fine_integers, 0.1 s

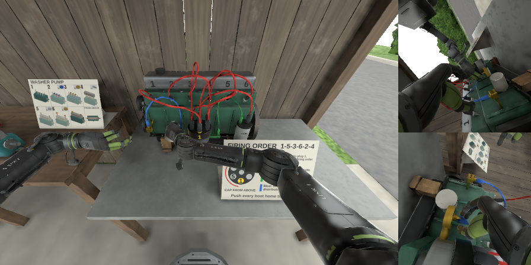R 628 103 234, 88 -23 -41, 31 94 14, 22, tips 15 29 124, 24 65 125, 6 65 125, -10 41 65, -22 39 59. L 527 329 289, 81 -56 -18, 57 82 -1, 68, tips 15 -5 124, 24 -88 125, 7 -88 125, -10 -40 66, -22 -39 59. Base. Head 0 41. Camera 107 3 677, 75 0 -66, 0 -100 0
62792,10269,23407,4047,19515,-715,2154,1513,2850,12408,2385,6519,12540,650,6490,12527,-1025,4102,6477,-2163,3920,5935,52719,32904,28931,5262,16930,-4509,6798,1450,-532,12403,2360,-8815,12545,651,-8846,12538,-967,-3995,6622,-2166,-3946,5946,0,0,0,-2,7204

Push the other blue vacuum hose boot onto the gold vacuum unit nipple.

62703,10264,23488,3980,19429,-793,2151,1474,2818,12391,2385,6498,12535,653,6460,12530,-1028,4027,6518,-2079,3936,5855,52720,32905,28929,5262,16926,-4508,6802,1458,-542,12406,2364,-8807,12581,656,-8834,12540,-972,-3992,6561,-2128,-3944,5885,5,-1,0,-2,7207
